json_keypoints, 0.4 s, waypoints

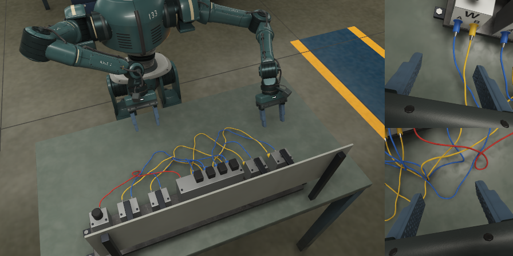R 430 -72 195, 50 0 -86, 0 -100 0, 70. L 542 412 146, 50 2 -87, 1 -100 -2, 70. Base. Camera 1151 -148 1056, -59 21 -78, 34 94 0
{"right": {"points": [369.9, -71.4, 299.0, 430.4, -26.6, 195.3, 430.5, -116.7, 195.6]}, "left": {"points": [481.9, 409.6, 250.2, 542.0, 366.5, 145.5, 541.3, 456.8, 146.9]}, "base": [0.0, 0.0, 0.000]}

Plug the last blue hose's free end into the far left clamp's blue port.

{"right": {"points": [369.8, -71.3, 299.0, 430.5, -26.7, 195.2, 430.4, -116.8, 195.6]}, "left": {"points": [388.5, 424.0, 292.8, 448.1, 380.7, 187.9, 447.6, 471.0, 189.1]}, "base": [-0.2, -0.1, 0.000]}
